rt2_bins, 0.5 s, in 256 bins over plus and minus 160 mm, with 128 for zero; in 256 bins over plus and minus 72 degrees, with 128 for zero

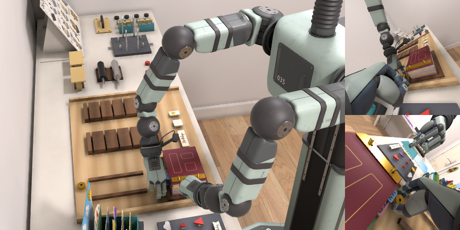R 482 -105 31, 1 1 -100, 26 97 1, 19, tips 13 23 104, 20 53 105, 5 55 105, -8 34 49. L 428 15 102, -21 -32 -93, -30 92 -25, 0, tips 18 -37 68, 14 -40 105, 5 -36 63, -8 -34 56. Base. Camera 905 812 1087, -36 -71 -60, -89 45 1

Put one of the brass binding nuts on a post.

0 108 133 188 128 128 128 243 128 128 128 128 129 128 128 129 128 127 129 128 128 128 128 128 128 128 255 128 128 128 128 128 128 128 128 128 128 128 128 128 128 128
